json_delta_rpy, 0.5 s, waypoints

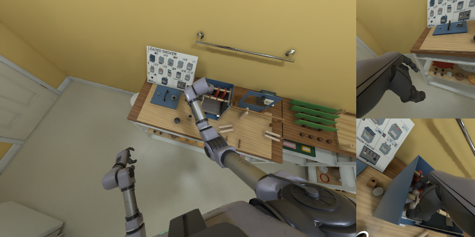R 573 -332 225, -17 -4 -98, 67 -74 -8, 34, tips 15 12 124, 23 77 126, 5 45 65, -12 42 58, -28 39 52. L 362 237 126, 2 -27 -96, -99 -13 1, 36, tips 15 -11 124, 24 -81 126, 5 -43 74, -11 -40 66, -27 -38 59. Base. Camera 213 -19 935, 34 -12 -93, -33 -94 0

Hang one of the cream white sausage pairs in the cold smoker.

{"right": {"position": {"x": 0.2, "y": 0.0, "z": 0.5}, "grip": 0.40, "thumb": {"thumb_x": -0.2, "thumb_y": -3.5, "thumb_z": 0.0}, "index": {"index_x": 0.2, "index_y": 3.7, "index_z": 0.2}, "middle": {"middle_x": 0.0, "middle_y": 0.0, "middle_z": -0.1}, "ring": {"ring_x": 0.1, "ring_y": 0.0, "ring_z": 0.7}, "little": {"little_x": 0.2, "little_y": 0.2, "little_z": 0.6}}, "left": {"position": {"x": 0.1, "y": 0.0, "z": 0.1}, "thumb": {"thumb_x": 0.0, "thumb_y": 0.8, "thumb_z": 0.0}, "index": {"index_x": -0.4, "index_y": 0.5, "index_z": 0.0}, "middle": {"middle_x": 0.0, "middle_y": -0.1, "middle_z": -0.7}, "ring": {"ring_x": -0.2, "ring_y": 0.1, "ring_z": -0.8}, "little": {"little_x": -0.2, "little_y": 0.0, "little_z": -0.3}}, "base": {"forward": 0.3, "left": -0.4, "turn_left": 0.0}}
